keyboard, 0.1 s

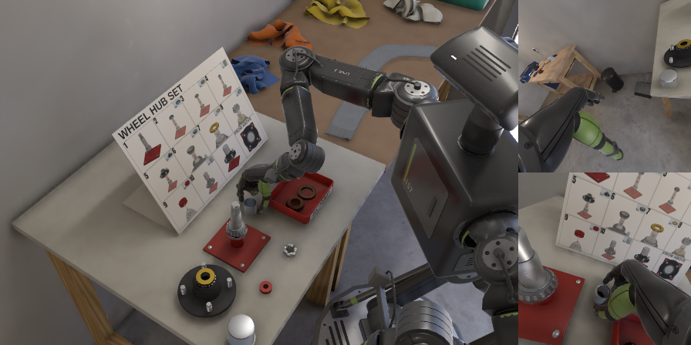R -19 957 808, -20 95 -22, -76 -1 65, 28, tips 15 17 125, 15 77 126, 6 44 74, -10 40 66, -21 39 60. L 97 765 269, 0 100 0, 99 0 16, 96, tips 15 12 123, 21 -106 124, 4 -106 125, -13 -107 122, -28 -104 102. Base. Camera 989, 0 72 69, 100 0 0

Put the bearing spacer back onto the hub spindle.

R> d1
